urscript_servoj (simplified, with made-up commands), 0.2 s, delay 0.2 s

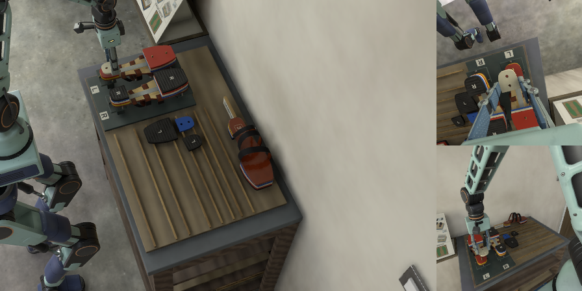R joints -47 20 -22 117 10 45 19, 399 197 151, 0 0 -100, 1 100 0, 48. Torso joints 335. Base. Camera 191 -1049 1612, 24 48 -84, 93 -37 5
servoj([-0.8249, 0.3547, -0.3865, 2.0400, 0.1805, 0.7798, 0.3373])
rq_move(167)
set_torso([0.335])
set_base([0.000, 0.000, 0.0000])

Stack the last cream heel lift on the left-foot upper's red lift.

servoj([-0.8496, 0.3674, -0.3716, 2.0338, 0.1894, 0.7706, 0.3752])
rq_move(173)
set_base([0.000, 0.000, -0.0001])
